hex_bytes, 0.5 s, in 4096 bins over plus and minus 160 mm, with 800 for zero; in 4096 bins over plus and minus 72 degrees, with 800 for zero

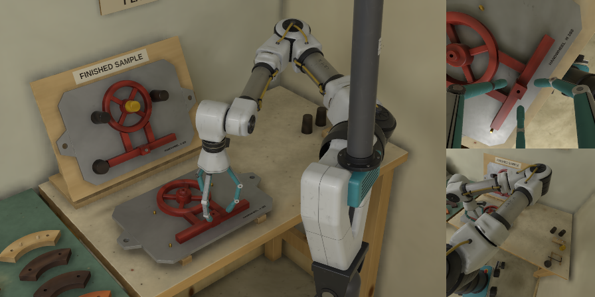R -43 1062 1305, -1 100 -1, 62 0 -78, 58, tips 0 -35 200, 30 18 199, -30 17 199. Base. Camera 1141, -1 55 83, 100 2 0

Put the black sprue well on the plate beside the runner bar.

D634CD80E80680590AA8E800800800800800800800800800800800800
